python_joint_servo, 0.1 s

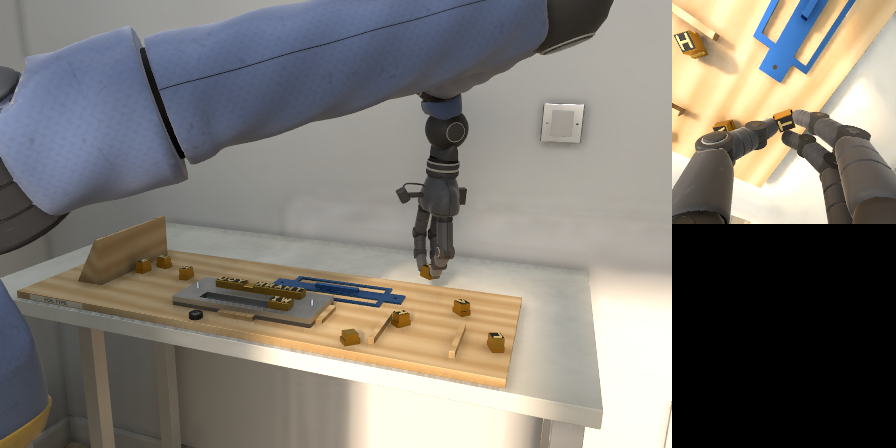R joints 116 48 -124 92 -71 17 97, 829 -415 80, 4 6 -100, 81 58 7, 10, tips 0 -19 176, 15 19 178, -15 8 176. Torso joints 626. Base. Camera -232 -723 447, 87 42 -26, 44 -90 1
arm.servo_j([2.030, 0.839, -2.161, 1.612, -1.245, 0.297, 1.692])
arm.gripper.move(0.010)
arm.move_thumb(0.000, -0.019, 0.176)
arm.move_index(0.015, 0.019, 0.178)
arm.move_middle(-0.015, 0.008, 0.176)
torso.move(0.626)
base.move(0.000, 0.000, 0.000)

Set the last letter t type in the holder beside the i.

arm.servo_j([2.067, 0.841, -2.186, 1.706, -1.216, 0.326, 1.465])
arm.gripper.move(0.000)
arm.move_thumb(0.000, -0.015, 0.174)
arm.move_index(0.015, 0.014, 0.177)
